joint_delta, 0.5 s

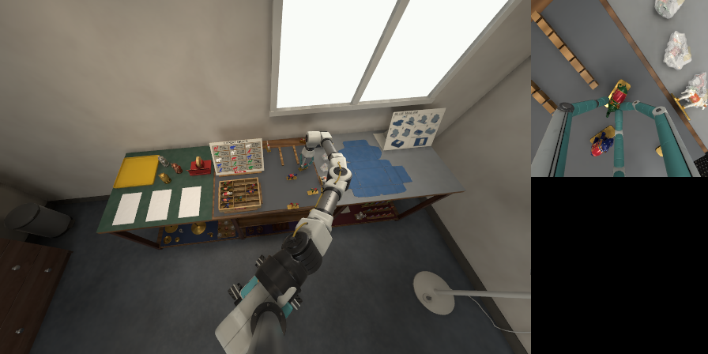R joints 44 79 -57 40 -86 75 -27, 389 -783 69, -1 0 -100, -97 25 1, 15, tips 0 -29 203, 5 3 200, -6 2 200. Torso joints 390. Base. Head -44 58. Camera 41 -62 1140, 38 -36 -85, -69 -72 0

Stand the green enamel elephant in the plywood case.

R541532512539473551519485t500509498i496492498m502497499 B500500500 E501500
